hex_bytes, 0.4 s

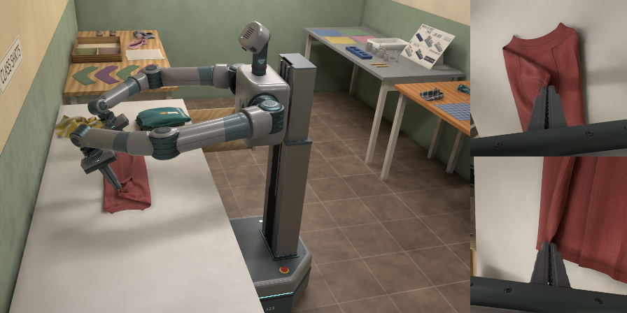R -448 998 1842, 51 85 12, -83 52 -21, 3. L -434 981 1480, 40 91 10, -89 41 -22, 2. Base. Camera 1805, 2 49 87, 100 -4 0

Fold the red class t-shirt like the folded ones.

80680B8128217FC7FDF75809831848800800800F49800800800
